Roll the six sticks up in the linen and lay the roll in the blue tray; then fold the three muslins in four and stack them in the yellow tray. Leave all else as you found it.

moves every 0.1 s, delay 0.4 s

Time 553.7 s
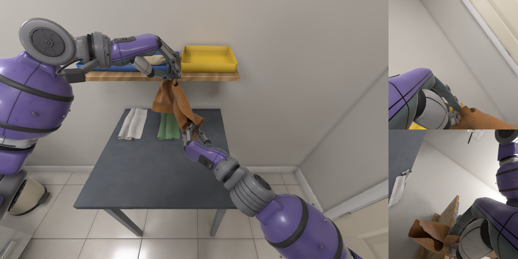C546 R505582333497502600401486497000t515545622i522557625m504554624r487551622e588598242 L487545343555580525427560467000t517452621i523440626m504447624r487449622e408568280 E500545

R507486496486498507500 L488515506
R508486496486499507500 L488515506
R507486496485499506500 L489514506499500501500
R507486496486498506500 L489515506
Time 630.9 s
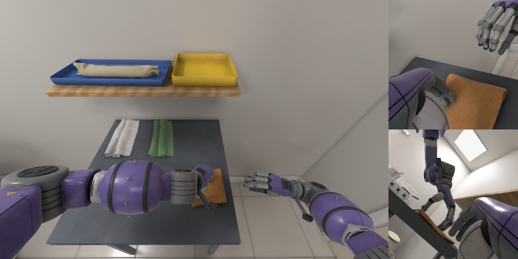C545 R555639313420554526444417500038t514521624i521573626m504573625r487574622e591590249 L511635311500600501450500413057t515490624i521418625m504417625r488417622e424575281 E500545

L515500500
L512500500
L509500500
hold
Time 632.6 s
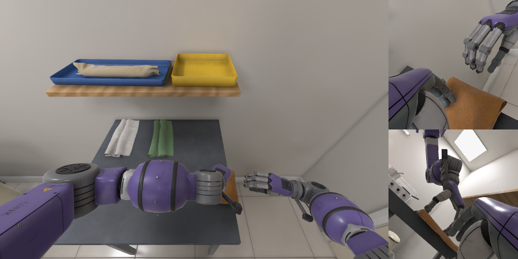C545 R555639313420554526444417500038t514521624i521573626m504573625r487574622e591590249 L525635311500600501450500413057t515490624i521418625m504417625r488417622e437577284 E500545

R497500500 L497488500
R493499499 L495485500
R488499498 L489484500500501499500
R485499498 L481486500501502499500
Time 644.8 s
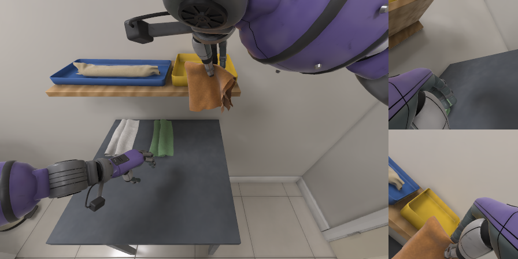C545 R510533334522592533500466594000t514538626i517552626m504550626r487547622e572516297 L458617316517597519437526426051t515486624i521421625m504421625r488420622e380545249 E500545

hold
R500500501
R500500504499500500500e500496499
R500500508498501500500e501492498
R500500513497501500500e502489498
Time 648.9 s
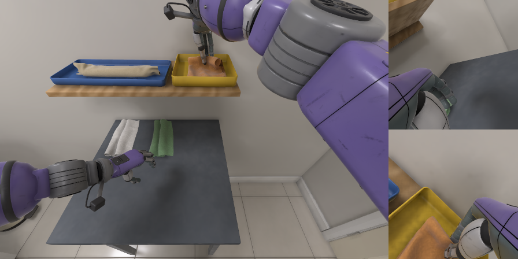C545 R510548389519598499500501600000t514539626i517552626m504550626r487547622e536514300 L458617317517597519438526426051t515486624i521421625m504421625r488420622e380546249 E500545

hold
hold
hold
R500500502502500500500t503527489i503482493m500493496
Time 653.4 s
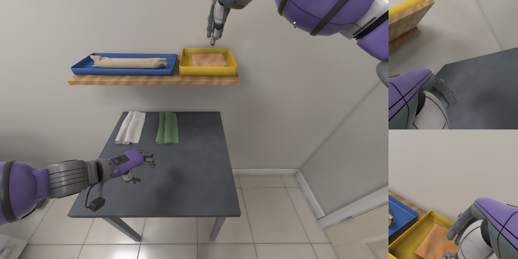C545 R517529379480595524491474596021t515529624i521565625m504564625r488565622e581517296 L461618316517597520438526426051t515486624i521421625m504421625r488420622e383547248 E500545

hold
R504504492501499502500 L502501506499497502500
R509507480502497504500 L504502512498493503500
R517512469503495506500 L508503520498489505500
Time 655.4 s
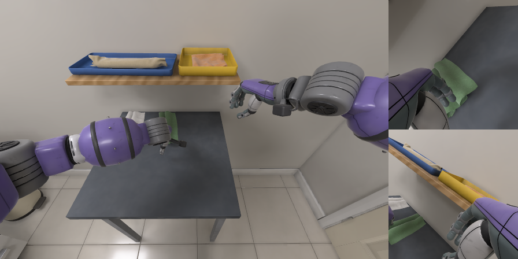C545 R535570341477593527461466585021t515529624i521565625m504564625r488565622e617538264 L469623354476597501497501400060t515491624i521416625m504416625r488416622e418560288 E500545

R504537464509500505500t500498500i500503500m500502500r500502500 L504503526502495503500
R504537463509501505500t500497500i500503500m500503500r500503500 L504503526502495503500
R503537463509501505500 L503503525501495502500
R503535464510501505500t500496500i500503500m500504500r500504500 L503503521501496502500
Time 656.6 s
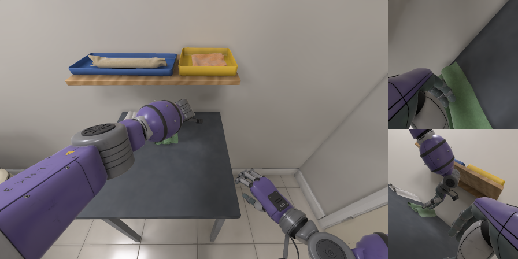C545 R540617301471577556464437569036t515521624i521572625m504573625r488573622e622556234 L473627382466594496518502402060t515491624i521416625m504416625r488416622e458559298 E500545

R495517476507501503500
R498510487
hold
hold
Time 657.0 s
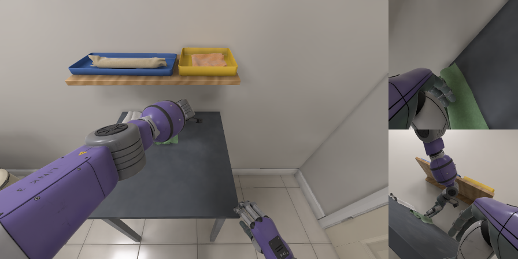C545 R537629284467564569472423558036t515521624i521572625m504573625r488573622e617569227 L473629384466594496518503402060t515491624i521416625m504416625r488416622e463559297 E500545

hold
R500500501500500500500
hold
L500501500
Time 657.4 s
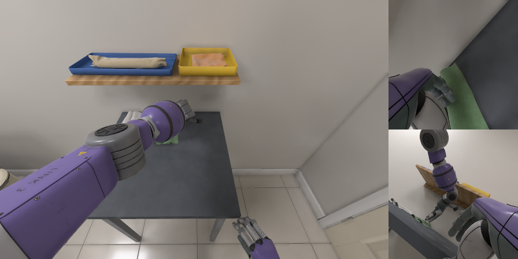C545 R535633277466559573475419553036t515521624i521572625m504573625r488573622e613574224 L473629384466594496518503402060t515491624i521416625m504416625r488416622e463559297 E500545

L500503499501500500500
L500506499
L500509499501500500500
L501509499501500500500
L500509499
L500506499
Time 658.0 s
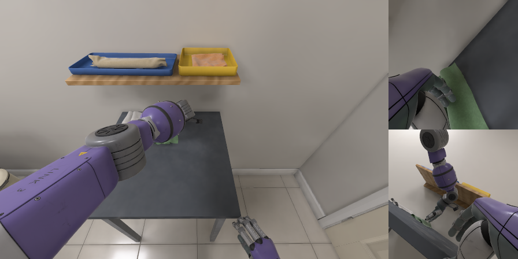C545 R535633277465559573475419553036t515521624i521572625m504573625r488573622e613574224 L473629384466594497518503402060t515491624i521416625m504416625r488416622e463559297 E500545

L500504499
L499503500
L500503500
L501503500
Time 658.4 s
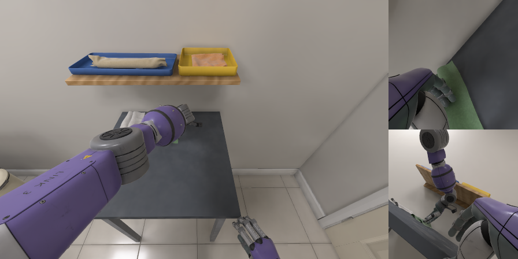C545 R535633277465559573475419553036t515521624i521572625m504573625r488573622e613574224 L473633384466594498518505402060t515491624i521416625m504416625r488416622e466561296 E500545

hold
L500502500
hold
Lt502500501
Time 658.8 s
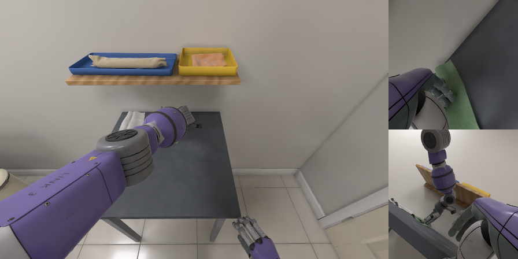C545 R535633277466559573475419553036t515521624i521572625m504573625r488573622e613574224 L473634384466594498518505402060t515491624i521416625m504416625r488416622e468561295 E500545

hold
L500502500501500500500
hold
Lt503500500
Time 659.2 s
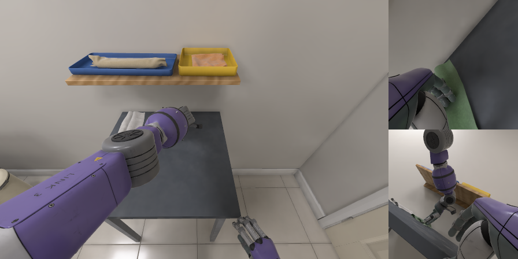C545 R535633277466559573475419553036t515521624i521572625m504573625r488573622e613574224 L473635384466594498518504402060t514491624i521416625m504416625r488416622e471560295 E500545

hold
L499503499t504500500
L500502496500501500500
L500503492
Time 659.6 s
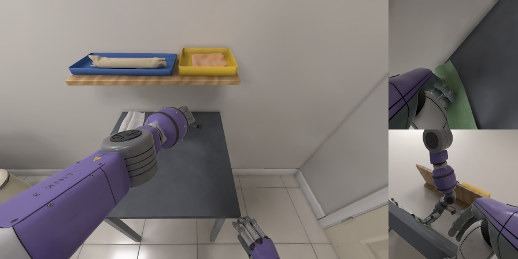C544 R535633277465559573475419553036t515521624i521572625m504573625r488573622e613574224 L473634384466594498518505402060t513491625i521416625m504416625r488416622e470561295 E500545

L500503488500502500500t504501500
L500503485500502500500
L499503483501502500500t503504500e468503499
L499503484501502500500e473502499
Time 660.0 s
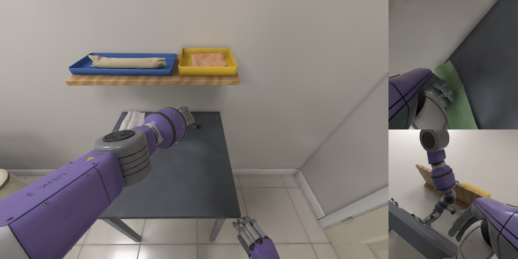C544 R535633277465559573475419553036t515521624i521572625m504573625r488573622e613574224 L473634383465594498517505402059t515490624i521416625m504416625r488416622e466561296 E500545

L499503484500503500500t503505500
L500503484499504500500t502505500
L501503483500505500500t502506501
L502503483500507500500
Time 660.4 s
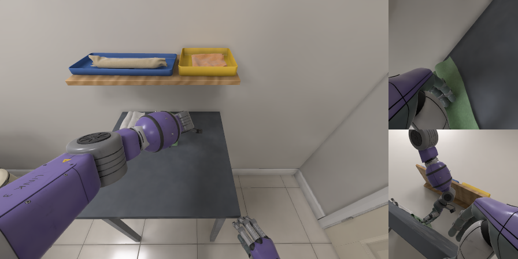C545 R535633277465559573475419553036t515521624i521572625m504573625r488573622e613574224 L473634378465594500515505401057t515488624i521416625m504416625r488416622e452563296 E500545

L502503482500509500500t502505501
L502503481500510500500t502504500
L502503481500511500500
L502503481500511500500
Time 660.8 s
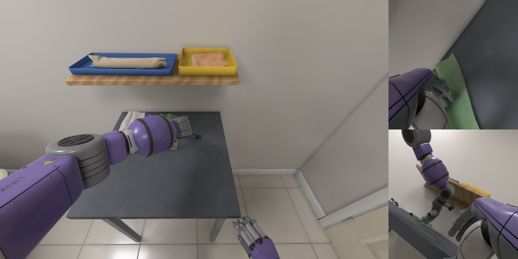C545 R535633277465559573475419553036t515521624i521572625m504573625r488573622e613574224 L474634372465594502509505401059t516490624i521416625m504416625r488416622e443564295 E500545

L502503482500511500500
L503503482500511500500t501502500i500501500r500501500
L503503481500511500500t500496500i500504500m500502500r500506500e482497495
L502503481500512500500t500491500i500506500m500503500
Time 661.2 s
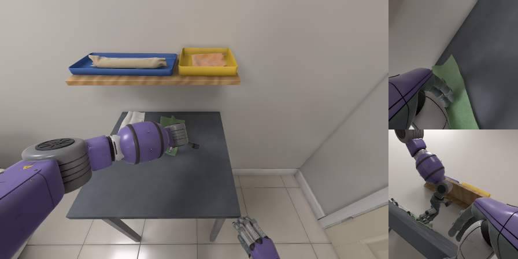C545 R535633277465559573475419553036t515521624i521572625m504573625r488573622e613574224 L475634364466594507493505400061t515492625i521416625m504416625r488416622e434564293 E500545

L502503482500511500500t501491500i500506500m500504500r500505500
L502502482500511500500i500505500m500504500r500505500
L503502481500511500500t502506500i500497500m500499500r500496500
L502502482500512500500t503512500i500493500m500496500r500492500
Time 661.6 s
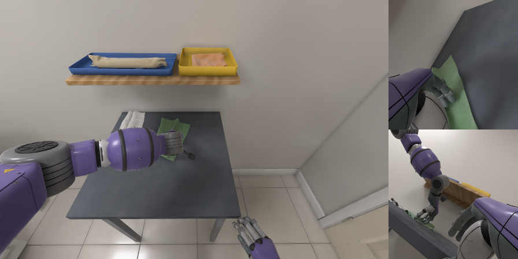C545 R535633277465559573475419553036t515521624i521572625m504573625r488573622e613574224 L476634357468594513477505403056t514489624i521418625m504417625r488419622e426564290 E500545

L502502482499511499500t503514500
L502502484499510500500t503511500
L502502487500508500500t503508500m500499500
L501502491500505500500
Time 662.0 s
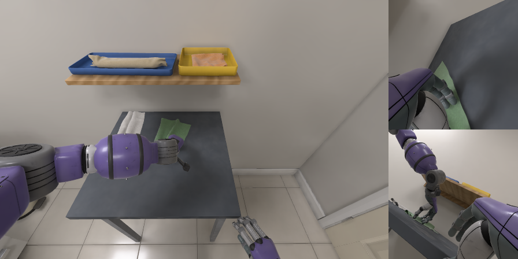C545 R535633277465559573475419553036t515521624i521572625m504573625r488573622e613574224 L478634350470594518462505408048t513483624i521421625m504419625r488420622e420563288 E500545

Lt504503500
Lt504501500
Lt504500500
hold
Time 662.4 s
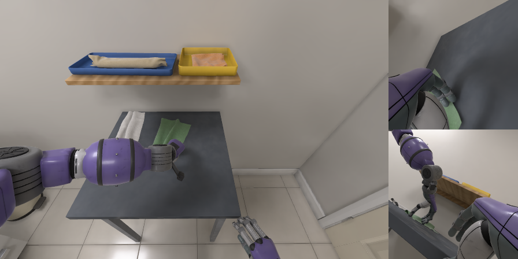C545 R535633277465559573475419553036t515521624i521572625m504573625r488573622e613574224 L479634345472594521450505413064t514494624i521416625m504416625r488415622e415562285 E500545

L500500500t505499500
L500497500t505498501
L500492501t504497501e497493501
L500486502e497490502
L499485505500500499500t498498500e496490502
L498488508498498497500t497499500
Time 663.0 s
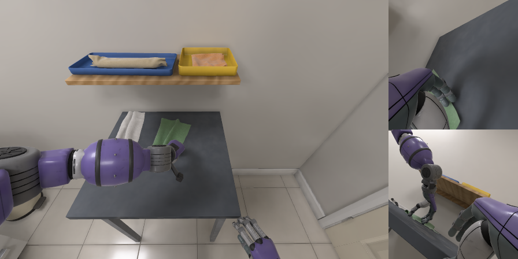C545 R535633277466559573475419553036t515521624i521572625m504573625r488573622e613574224 L479634344472594521449504414064t515495624i521416625m504416625r488415622e415562285 E500545

L497493513496496494500t497501500i500498500m500498500r500498500
L495497518495495492500
R500500500 L494500520494494490500
L494499522494493489500
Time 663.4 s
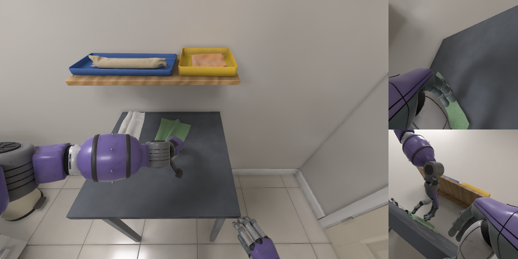C545 R535633277466559573475419553036t515521624i521572625m504573625r488573622e613574224 L479630345473594521450505414061t518492625i521416625m504416625r488415622e414559286 E500545

L495500521494493489500t500503500i500496500m500496500r500497500
L495500521494493490500
L495501519494494491500
L497503515496496493500e506497505
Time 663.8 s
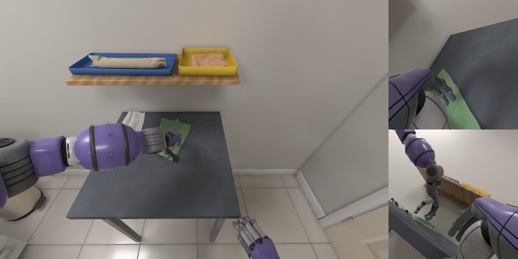C545 R535633277466559573475419553036t515521624i521572625m504573625r488573622e613574224 L477628352484598511457503410063t515492625i521414625m504414625r488413622e413558287 E500545

L498507510498497495500
L500510505
L500511502
L501509501
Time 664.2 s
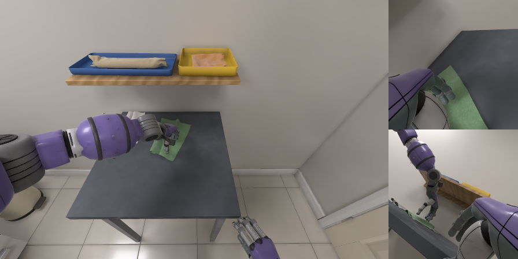C545 R535633277466559573475419553036t515521624i521572625m504573625r488573622e613574224 L475629360497600502466501406070t515495625i521410625m504410625r487410622e415557288 E500545

L501506501
L500504500
L500503500
L500503500
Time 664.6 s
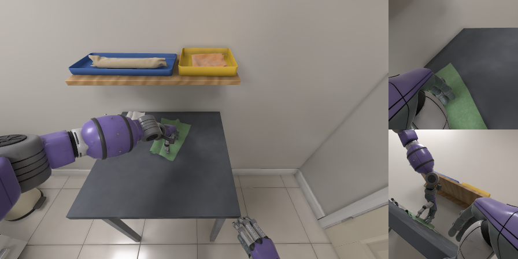C545 R535633277466559573475419553036t515521624i521572625m504573625r488573622e613574224 L475633362500600500468500405070t515495625i521410625m504410625r487410622e417558289 E500545

L500503500
hold
L500501500
hold
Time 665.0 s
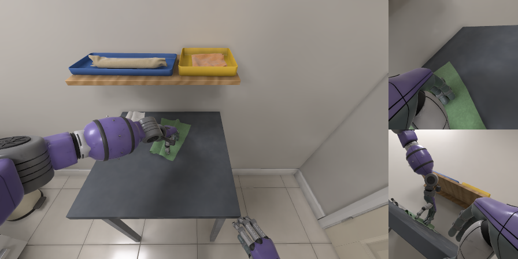C545 R535633277466559573475419553036t515521624i521572625m504573625r488573622e613574224 L476634363500600501468501405070t515495625i521410625m504410625r487410622e418559289 E500545

Lt500501499
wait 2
L500501497499501500500
L501501494499503500500
L502501491500505500500m500501500
L503501488500507500500
L503501487500507500500
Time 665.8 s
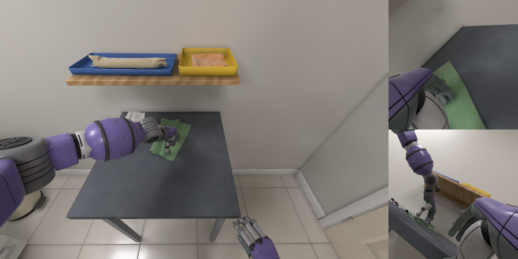C545 R535633277466559573475419553036t515521624i521572625m504573625r488573622e613574224 L476635363500600501468501405071t515496624i521410625m504410625r487410622e419559289 E500545

L503500487499507500500
L502500487499507500500
L503501488500507500500
L503501488500507500500t500500501m500501501
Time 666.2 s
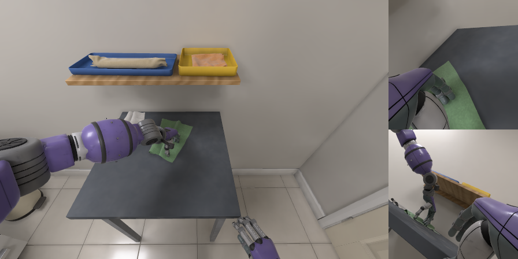C545 R535633277465559573475419553036t515521624i521572625m504573625r488573622e613574224 L476635359500600501462501408071t515496624i521410625m504410625r487410622e416559288 E500545

L503500487499507500500
L503501487499507500500
L503501487500507500500
L502501487500507500500e495495499
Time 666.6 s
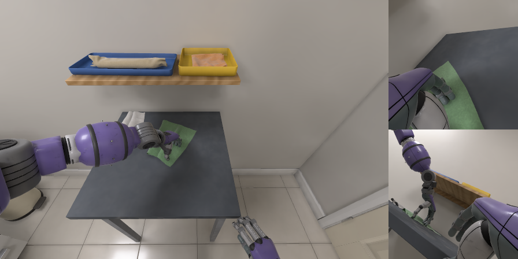C545 R535633277465559573475419553036t515521624i521572625m504573625r488573622e613574224 L478635354500600501453501412071t515496624i521410625m504411625r487410622e413558286 E500545

L502501487499506500500
L503501488499507500500
L503501488499507500500m500500499
L503501487499507500500
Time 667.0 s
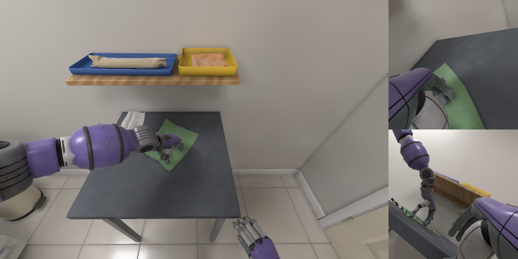C545 R535633277465559573475419553036t515521624i521572625m504573625r488573622e613574224 L479635349500600501445501417071t515496625i521410625m504411626r487410622e411558285 E500545

L503501487500507500500
L503501490500505500500
L502501493500504500500
Lt501500499
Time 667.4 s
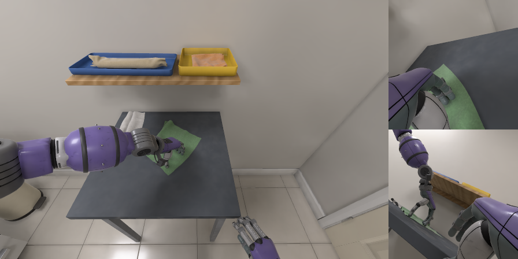C545 R535633277465559573475419553036t515521624i521572625m504573625r488573622e613574224 L480635343500600500436501423070t515496625i521410625m504411625r487410622e409556284 E500545

hold
hold
Lm500499501
hold
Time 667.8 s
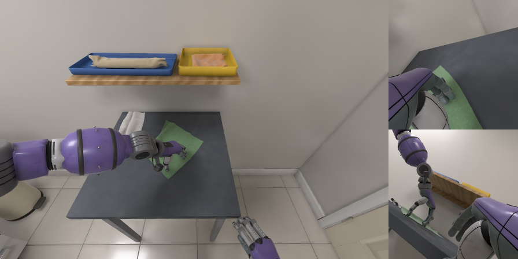C545 R535633277465559573475419553036t515521624i521572625m504573625r488573622e613574224 L481635339500600500430500429070t514496625i521410625m504411625r487410622e408555284 E500545

L500500498500501500500t500500501
L501501495500503500500
L502501492499505500500
L502501490499507500500
L502501490500508500500
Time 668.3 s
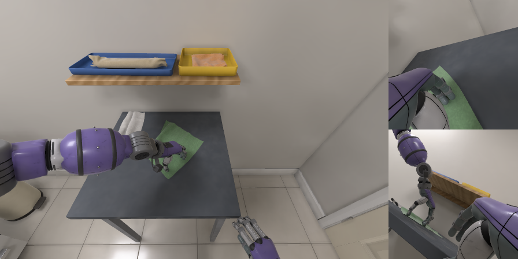C545 R535633277465559573475419553036t515521624i521572625m504573625r488573622e613574224 L481635339500600501430501429070t515496624i521410625m504411625r487410622e408555284 E500545

L502501490500508500500m501501500
L503501489500508500500
L503501489500508501500
L502501489499507501500t501500499
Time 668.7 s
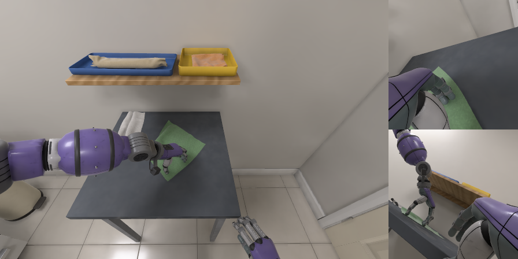C545 R535633277465559573475419553036t515521624i521572625m504573625r488573622e613574224 L482635336501600500425501434071t515496625i521410625m504410625r487410622e407554284 E500545

L502501489499507500500
L502501489500508500500e500493503
L502501489500508500500
L503501489499508500500
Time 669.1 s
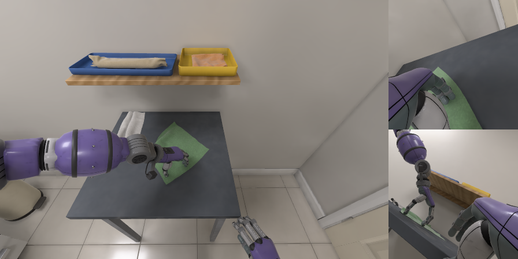C545 R535633277465559573475419553036t515521624i521572625m504573625r488573622e613574224 L483635331500600501417500444071t515496625i521410625m504411625r487410622e406553284 E500545

L503501489499508500500
L503501489500508500500
L502501489500507500500
L502500489499507500500m499500500
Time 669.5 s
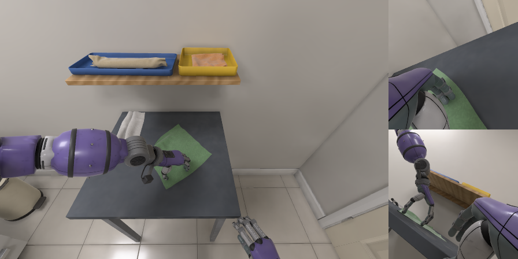C545 R535633277465559573475419553036t515521624i521572625m504573625r488573622e613574224 L483635327500600501412501452070t515496624i521410625m504411625r487410622e406550284 E500545

L502500490499507501500
L502501490500507501500
L501501490500507500500
L501500490500507500500t500500501m501499501
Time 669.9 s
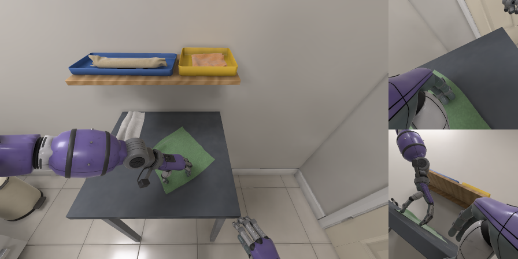C545 R535633277465559573475419553036t515521624i521572625m504573625r488573622e613574224 L485635323501600501408501461070t515496624i521410625m504411625r487410622e405549284 E500545

L501500491499507500500
L501501490499507500500
L501501490500506500500
L501501489500506501500
